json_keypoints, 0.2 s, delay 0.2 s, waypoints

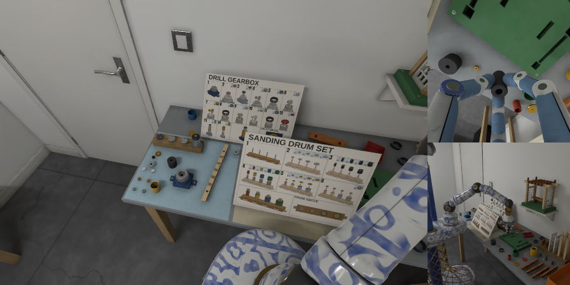R 424 -451 163, 0 -1 -100, 11 -99 1, 15, tips 0 -15 146, 14 7 146, -15 8 146. Base. Camera 14 167 780, 61 13 -78, 20 -98 0
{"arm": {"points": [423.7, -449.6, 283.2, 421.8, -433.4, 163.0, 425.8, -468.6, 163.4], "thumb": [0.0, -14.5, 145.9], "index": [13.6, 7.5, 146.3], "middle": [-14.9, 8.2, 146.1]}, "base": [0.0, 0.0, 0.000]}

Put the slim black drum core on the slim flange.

{"arm": {"points": [494.2, -383.0, 309.3, 490.7, -373.6, 189.3, 497.8, -393.5, 189.3], "thumb": [0.0, 0.5, 137.6], "index": [-6.6, -4.0, 133.1], "middle": [4.6, -3.1, 133.8]}, "base": [0.2, -0.3, 0.000]}
